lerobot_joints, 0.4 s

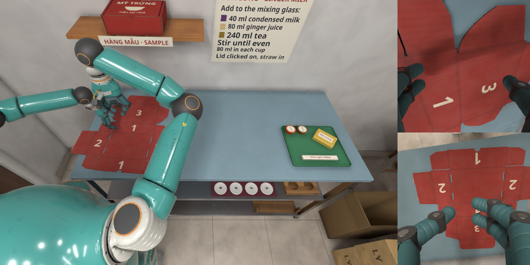R joints 112 43 -50 97 103 -114 -7, 436 -50 299, 0 0 -100, 0 100 0, 20, tips 0 -20 145, 12 18 146, -12 18 146. L joints 94 50 -75 88 74 -62 -124, 617 90 53, 34 -19 -92, 93 -8 36, 101, tips 0 60 146, 12 -59 147, -12 -59 147. Torso joints 435. Base. Camera -26 -367 833, 60 3 -80, 7 -100 2
{"right_j1.pos": 111.5, "right_j2.pos": 43.4, "right_j3.pos": -50.3, "right_j4.pos": 97.5, "right_j5.pos": 102.6, "right_j6.pos": -114.0, "right_j7.pos": -7.0, "right_grip.pos": 16, "right_thumb_x.pos": 0.0, "right_thumb_y.pos": -19.5, "right_thumb_z.pos": 145.4, "right_index_x.pos": 11.5, "right_index_y.pos": 17.7, "right_index_z.pos": 146.3, "right_middle_x.pos": -11.5, "right_middle_y.pos": 17.7, "right_middle_z.pos": 146.3, "left_j1.pos": 93.8, "left_j2.pos": 49.6, "left_j3.pos": -75.4, "left_j4.pos": 87.8, "left_j5.pos": 73.6, "left_j6.pos": -62.4, "left_j7.pos": -124.1, "left_grip.pos": 80, "left_thumb_x.pos": 0.0, "left_thumb_y.pos": 60.0, "left_thumb_z.pos": 145.9, "left_index_x.pos": 11.5, "left_index_y.pos": -58.5, "left_index_z.pos": 146.8, "left_middle_x.pos": -11.5, "left_middle_y.pos": -58.5, "left_middle_z.pos": 146.8, "t1.pos": 434.9, "forward.pos": 0.0, "left.pos": 0.0, "turn_left.pos": 0.0}

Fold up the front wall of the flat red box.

{"right_j1.pos": 111.5, "right_j2.pos": 43.4, "right_j3.pos": -50.3, "right_j4.pos": 97.5, "right_j5.pos": 102.6, "right_j6.pos": -114.0, "right_j7.pos": -7.0, "right_grip.pos": 16, "right_thumb_x.pos": 0.0, "right_thumb_y.pos": -19.9, "right_thumb_z.pos": 145.9, "right_index_x.pos": 11.5, "right_index_y.pos": 18.6, "right_index_z.pos": 147.1, "right_middle_x.pos": -11.5, "right_middle_y.pos": 18.6, "right_middle_z.pos": 147.1, "left_j1.pos": 97.4, "left_j2.pos": 47.1, "left_j3.pos": -76.0, "left_j4.pos": 81.7, "left_j5.pos": 84.4, "left_j6.pos": -76.6, "left_j7.pos": -125.1, "left_grip.pos": 81, "left_thumb_x.pos": 0.0, "left_thumb_y.pos": 60.1, "left_thumb_z.pos": 145.8, "left_index_x.pos": 11.5, "left_index_y.pos": -58.8, "left_index_z.pos": 146.8, "left_middle_x.pos": -11.5, "left_middle_y.pos": -58.8, "left_middle_z.pos": 146.8, "t1.pos": 435.2, "forward.pos": 0.1, "left.pos": 0.0, "turn_left.pos": 0.0}
